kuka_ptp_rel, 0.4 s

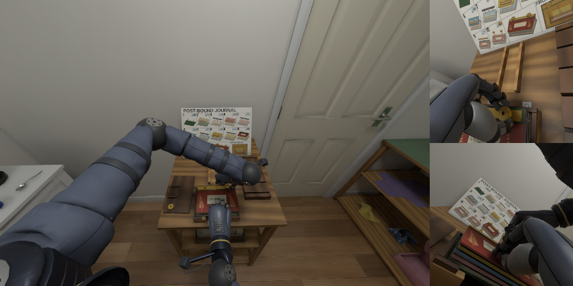R joints -12 0 -54 110 -69 -36 58, 398 121 77, 68 26 -69, 65 24 73, 0, tips 12 49 121, 21 51 126, 4 53 127, -13 51 122, -28 53 109. L joints 89 17 -112 101 61 -98 142, 509 95 87, 0 0 -100, -59 -81 0, 19, tips 16 -28 124, 24 -62 125, 6 -63 125, -10 -40 66, -21 -40 59. Torso joints 761. Base. Camera 131 27 634, 74 25 -63, 32 -95 0

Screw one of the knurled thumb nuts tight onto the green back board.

R: PTP_REL {A1 -0.10, A2 0.06, A3 0.15, A4 -0.54, A5 -0.73, A6 0.38, A7 0.92}
R: SET_index({index_x -0.4, index_y 0.9, index_z 0.0})
R: SET_ring({ring_x 0.2, ring_y -0.4, ring_z -1.0})
R: SET_little({little_x 1.1, little_y -0.4, little_z 0.0})
L: PTP_REL {A1 6.01, A2 12.65, A3 -9.26, A4 12.95, A5 -18.83, A6 29.96, A7 -34.52}
L: GRIP(0.5)
L: SET_thumb({thumb_x 2.7, thumb_y -25.3, thumb_z -14.4})
L: SET_index({index_x -2.5, index_y 15.2, index_z -6.6})
L: SET_middle({middle_x -0.1, middle_y 13.7, middle_z -6.6})
L: SET_ring({ring_x 0.0, ring_y 0.1, ring_z -3.6})
L: SET_little({little_x 1.4, little_y -1.0, little_z -3.9})
SET_torso({t1 3.5})
